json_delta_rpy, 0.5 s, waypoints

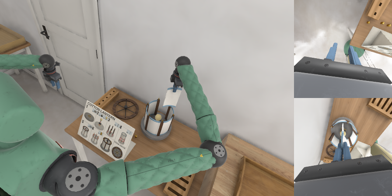R 835 -298 1219, -1 0 -100, -83 -55 1, 4. L 504 456 1081, 0 0 -100, 7 -100 0, 36. Base. Camera 2 -463 1981, 63 26 -73, 49 -86 11

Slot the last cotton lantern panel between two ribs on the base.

{"right": {"position": {"x": 73.0, "y": 50.3, "z": 4.6}, "rotation": {"roll": -0.2, "pitch": -0.1, "yaw": -22.6}, "grip": 0.06}, "left": {"position": {"x": -0.1, "y": 0.0, "z": 0.3}}}
